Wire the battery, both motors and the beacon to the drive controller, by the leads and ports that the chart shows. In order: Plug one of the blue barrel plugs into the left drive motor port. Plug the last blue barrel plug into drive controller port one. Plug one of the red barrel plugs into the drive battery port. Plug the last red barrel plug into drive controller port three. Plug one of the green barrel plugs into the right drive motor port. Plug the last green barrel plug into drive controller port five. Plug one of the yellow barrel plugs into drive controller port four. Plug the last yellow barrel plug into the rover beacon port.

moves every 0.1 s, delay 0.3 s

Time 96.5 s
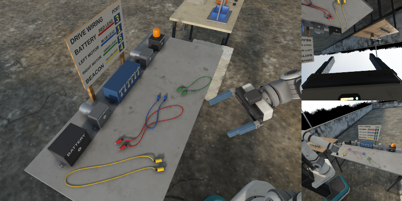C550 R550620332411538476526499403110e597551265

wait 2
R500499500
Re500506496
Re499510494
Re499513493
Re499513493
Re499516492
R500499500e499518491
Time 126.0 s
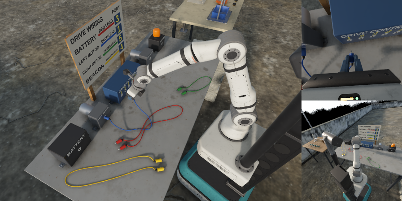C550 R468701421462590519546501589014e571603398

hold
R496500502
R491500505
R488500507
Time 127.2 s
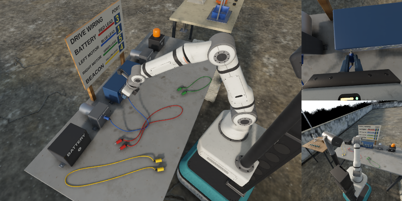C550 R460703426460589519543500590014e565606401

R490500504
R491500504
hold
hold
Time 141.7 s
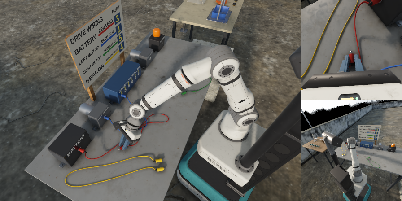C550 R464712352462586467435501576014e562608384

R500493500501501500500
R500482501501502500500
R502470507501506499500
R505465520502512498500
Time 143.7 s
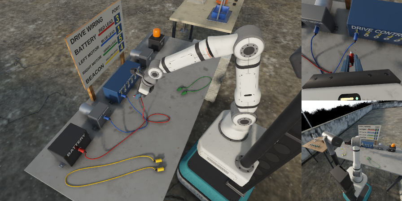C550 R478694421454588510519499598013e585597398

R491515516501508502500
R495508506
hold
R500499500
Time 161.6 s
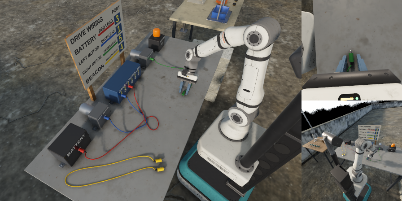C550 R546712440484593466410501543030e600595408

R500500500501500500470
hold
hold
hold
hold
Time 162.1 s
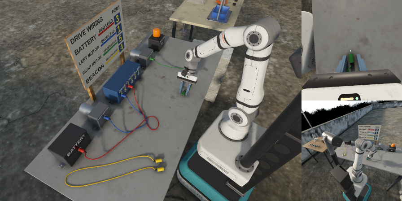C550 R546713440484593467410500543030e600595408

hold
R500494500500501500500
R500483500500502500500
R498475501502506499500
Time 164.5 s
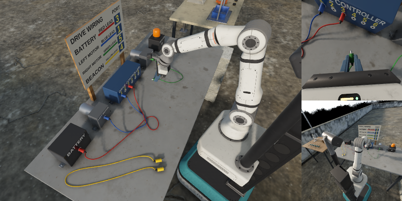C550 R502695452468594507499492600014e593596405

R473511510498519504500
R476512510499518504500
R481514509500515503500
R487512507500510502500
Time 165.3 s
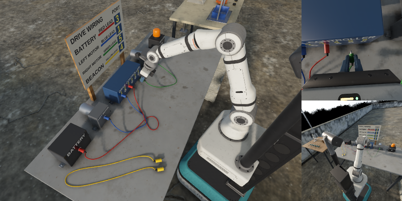C550 R483703459466593516542500591014e576603412

R493501504
R487502508
R485502509499500499500
R489500506
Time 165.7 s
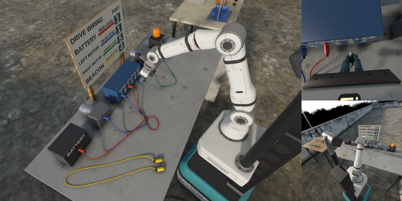C550 R483703459465592517543500591014e576603412

R492499504
R493499503
R493500503
R491500504
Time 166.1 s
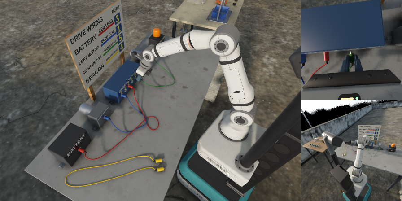C550 R478703462466593516543500590014e571605415

R490500504
R490500505501500502500
hold
hold
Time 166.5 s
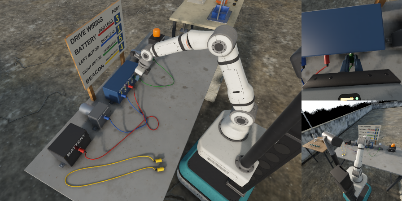C550 R476703463467593515543500590014e569607416

R497500501
R500500500
R501500499
hold
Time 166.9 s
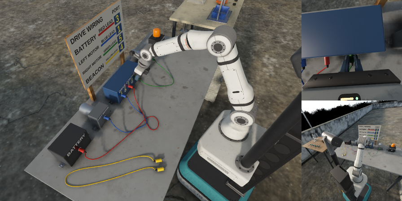C550 R475703463467593515543500591014e568607416

hold
R501500499500500499516
hold
hold
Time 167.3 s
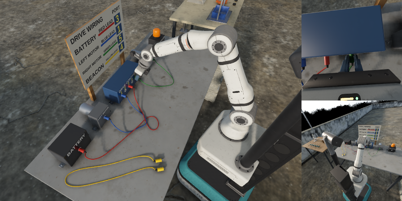C550 R475703463465592516543500590014e570606415

hold
R501497500
R504487498500499500500
R509477495501497499500
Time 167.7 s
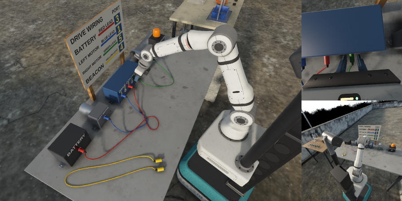C550 R476703463466593516543500590030e569606415

R511475490503491498500
R509480485505486496500
R507486480506482495500
R507490477506481495500
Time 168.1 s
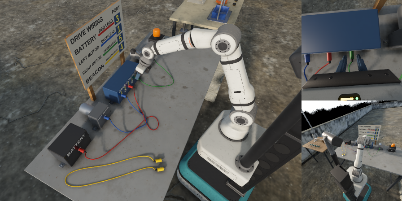C550 R478697461466593516540498592030e572605414

R507492475506481496500
R506495474506481496500
R505496473506481496500
R504497473505481496500
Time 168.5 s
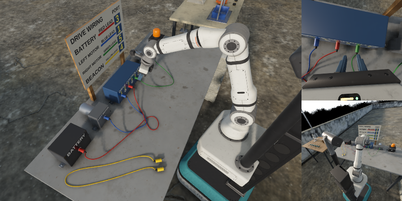C550 R481692453468593516516489598030e578601409

R504497473505481497500
R504498474505481498500
R504499473505480498500
R504499473505480498500
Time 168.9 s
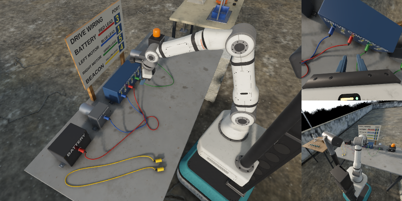C550 R483690443469594515489480597030e582599404

R503499472506480499500
R503499473506481499500
R503500472505481499500
R503500473505481499500
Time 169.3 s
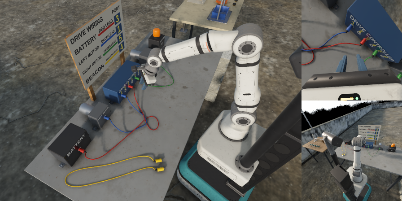C550 R485690432467593514462474589030e586597401

R503501472505480500500
R503500472505480500500
R503500472505480500500
R503500473505480500500
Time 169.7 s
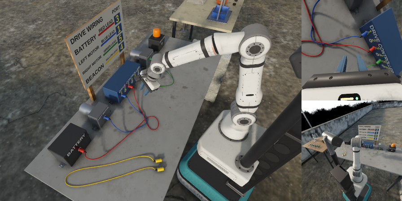C550 R486690421464593512440467573030e590596397

R503501472505480500500
R503500472505481500500
R504500472505481500500
R504500472505480500500
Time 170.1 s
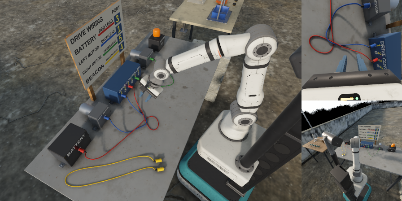C550 R488690409461592508422462551030e593595395

R504500472505480499500
R503501472505480499500
R503501472505480498500
R504500472505481498500
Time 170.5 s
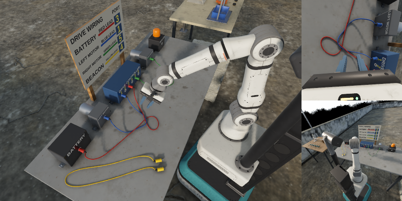C550 R490690398459591504412459525030e596594393

R504500472505481498500
R504500473505481498500
R504501473505480497500
R504501473505480497500
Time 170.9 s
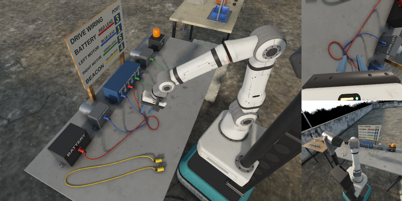C550 R491690387461592501408461497030e597594391

R504501473505481496500
R505500473506481496500
R505501474506481495500
R505500474505481495500
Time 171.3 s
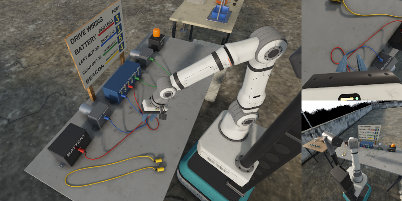C550 R493691376464593497411465469030e597594390

R504501474504481494500
R505501474504481494500
R505501475504481493500
R505500475504481493500
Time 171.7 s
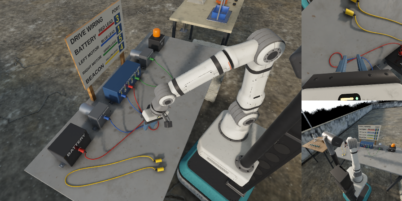C550 R495691365471596497421475444030e595595387

R505501475504481493500
R505501475504482493500
R506502476503482492500
R506502476503481492500
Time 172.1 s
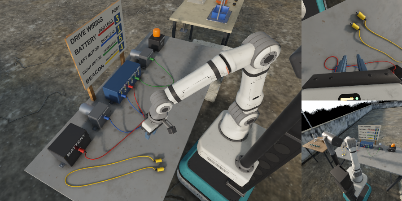C550 R498691355481598497437486424030e590596384

R506502476502481492500
R505502476502482492500
R505503477502482492500
R506504477501482492500
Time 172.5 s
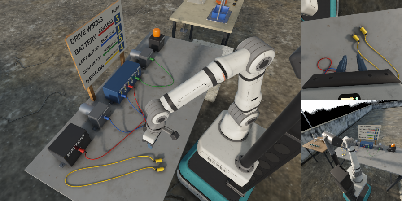C550 R500692345492600499458496409030e585598380

R507505477500481492500
R506506477500481491500
R506508477500481492500
R506510479499482493500
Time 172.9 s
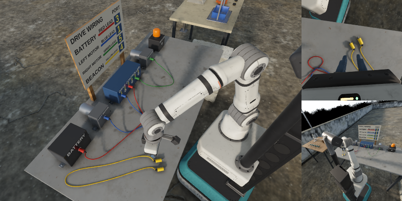C550 R503693336504600501482502402030e579601375

R507513484498483494500
R505514489498485495500
R503511494498490497500
hold
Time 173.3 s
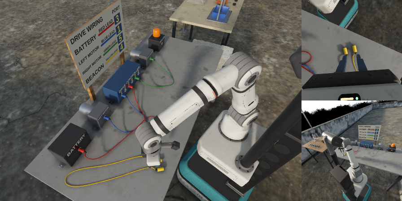C550 R506697327514599503509502400030e573604369

hold
hold
hold
R502509500
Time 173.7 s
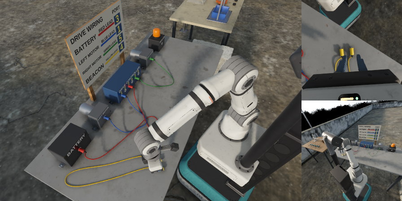C550 R507701325517599503520500402030e571606367

R505518501
R506524501
R505522501501500500500
R504519500
R503515500
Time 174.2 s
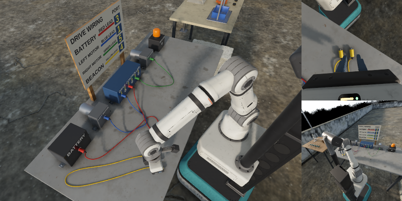C550 R508705325517598503520500402030e570607366

hold
hold
R500500500
hold
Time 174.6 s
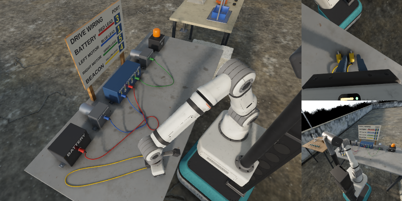C550 R509712325517598504520501402030e569608365

hold
R500500500500500500470
hold
hold
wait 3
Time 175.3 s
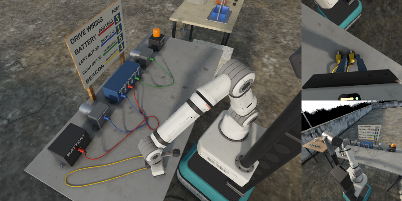C550 R509713325517598504520501402024e568608365

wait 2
R500493501
R500483501500502500500
R499475502500507502500
R498475505501513504500
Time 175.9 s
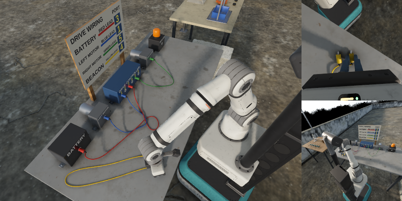C550 R509713325517598504520501402013e568608365

R497478509502518505500
R497482514501519506500
R495485517500519506500
R495487520500519507500
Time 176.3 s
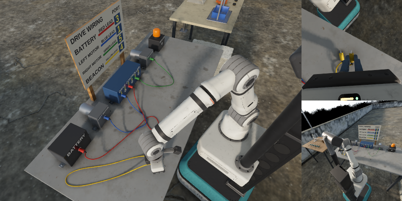C550 R509705326515599503511501401013e572605367

R494490521499519507500
R495492522499519508500
R494493522498519508500
R494495522498519508500
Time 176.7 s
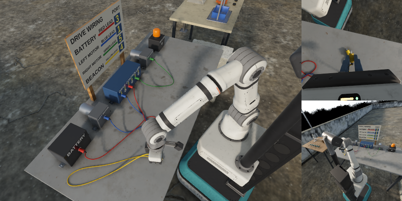C550 R507698333507600500484501401013e578601373

R494496523498519507500
R494496523498519507500
R494497523497519507500
R494498523496519507500
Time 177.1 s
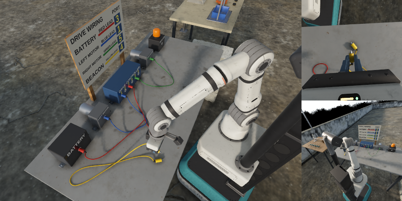C550 R504695341495600497459495409013e584598379

R494498524496519507500
R494499524496519506500
R495499524496519506500
R495499524496519506500
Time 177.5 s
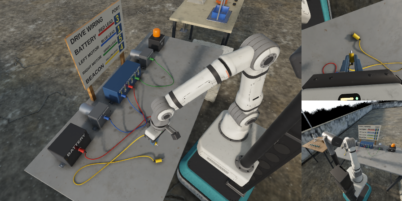C550 R502694351485599494437486424013e590596383

R494499525496519506500
R494499525496519505500
R494500525495519504500
R495500525495519504500
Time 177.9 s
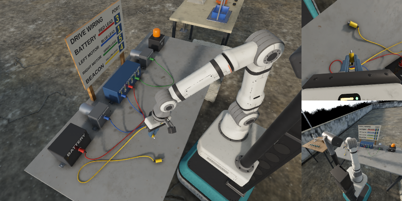C550 R499694360475597494421476444013e594595386

R495499526495519504500
R495499526495520503500
R495500526495520502500
R495500526495520502500
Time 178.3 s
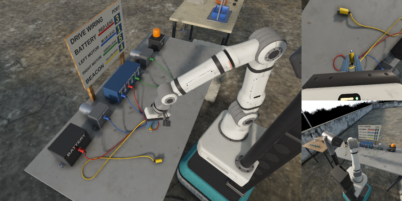C550 R497694370467594494411467469013e596594389

R495500526495520502500
R496500527495520501500
R496500527495519500500
R495500526495519500500
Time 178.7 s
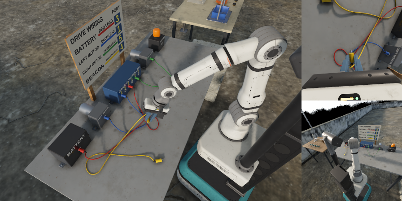C550 R494694381463593497407463497013e597594390

R496500526496520499500
R496500527496520499500
R497500527495520499500
R496500527495520499500
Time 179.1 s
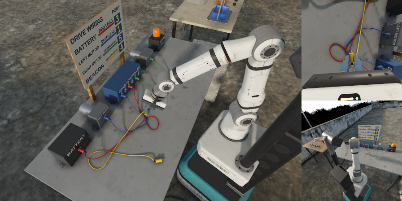C550 R492694392462592500410463525013e596594392

R496500526495520498500
R496500526496520498500
R497500526496520498500
R497500526496519497500
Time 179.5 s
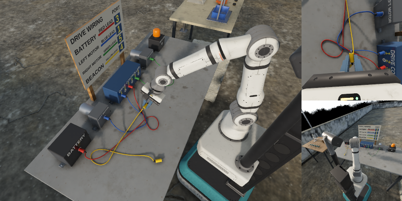C550 R490694402464593504421467552013e593595394

R497500525495519497500
R497501526495520498500
R497501525496520498500
R496501525496520498500
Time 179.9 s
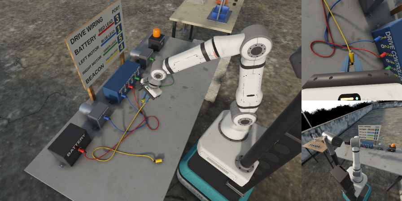C550 R489694413469595507437474573013e589596396

R496501525496520498500
R495502525496520498500
R495502525496520498500
R495503525496520498500
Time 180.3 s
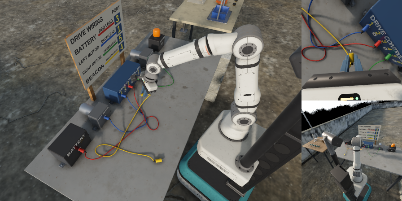C550 R487694423474596509459481589013e584598399

R495504525495520499500
R494504524496519499500
R493505524496520499500
R492506523496520499500
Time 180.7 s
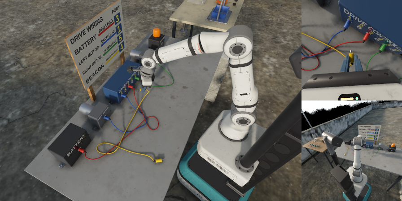C550 R485695433480598509485488598013e578600403

R491508522496520500500
R490510520497520501500
R490512517497518501500
R489513513497515502500
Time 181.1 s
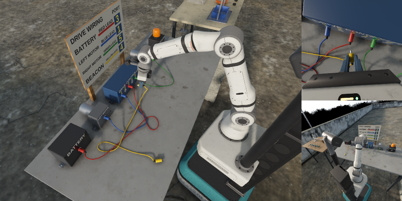C550 R482697443484598508513494599013e572604408

R491511508498511501500
R496506504
hold
hold
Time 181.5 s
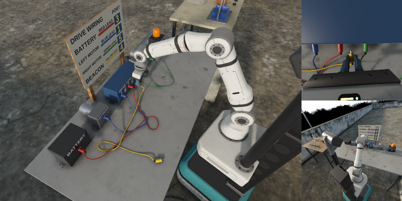C550 R477702450485599507537499593013e566608413

hold
R497499502500501500500
R495498504
R493498505
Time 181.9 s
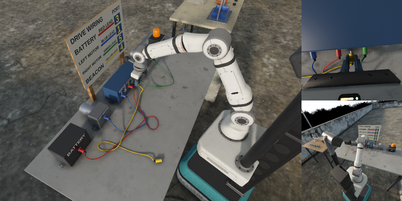C550 R476704451485599507542500591013e564609413

R493499504
R492499504
R492500504
R492500504
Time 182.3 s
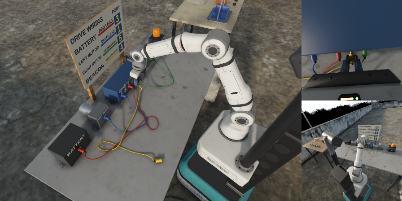C550 R475703452485599507543500590013e563610414

R491500504
R490500505500500501500
R490500504
R492500504
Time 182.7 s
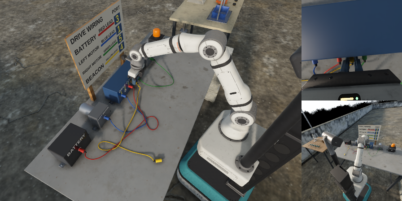C550 R472703453486599507543500590013e561611415

hold
hold
R496500502
R500500500
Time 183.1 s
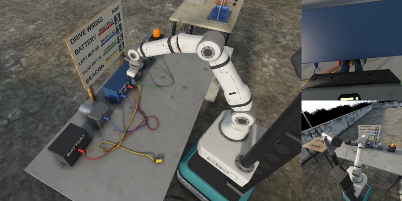C550 R471703454487599506543500590013e559613416

R501500499
hold
hold
R501500499500500500517
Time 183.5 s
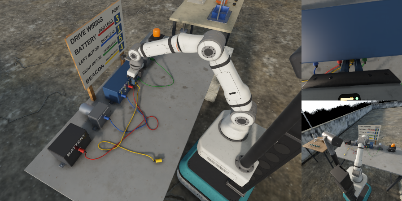C550 R471703454485599507543500590013e560612416

hold
hold
hold
hold
hold
